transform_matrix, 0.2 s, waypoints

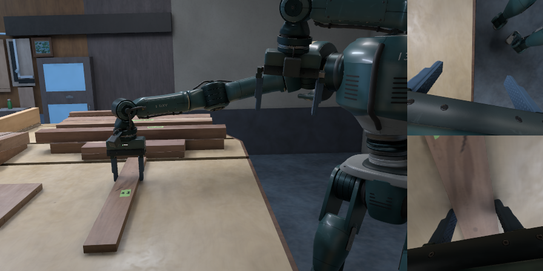R 516 -568 17, 1 1 -100, 74 -68 0, 66. L 411 -88 265, -8 -16 -98, -55 83 -8, 110. Camera 1103 345 398, -69 -69 -24, -70 71 -2
right matrix: 0.675 0.737 0.007 0.516 0.737 -0.675 0.006 -0.568 0.009 0.001 -1.000 0.017; gripper: 0.066
left matrix: -0.830 -0.552 -0.084 0.411 -0.536 0.830 -0.156 -0.088 0.156 -0.085 -0.984 0.265; gripper: 0.110

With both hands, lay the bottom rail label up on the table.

right matrix: 0.537 0.844 0.005 0.521 0.844 -0.537 -0.001 -0.568 0.002 0.005 -1.000 0.016; gripper: 0.056
left matrix: -0.737 -0.670 -0.082 0.428 -0.645 0.735 -0.207 -0.100 0.199 -0.099 -0.975 0.248
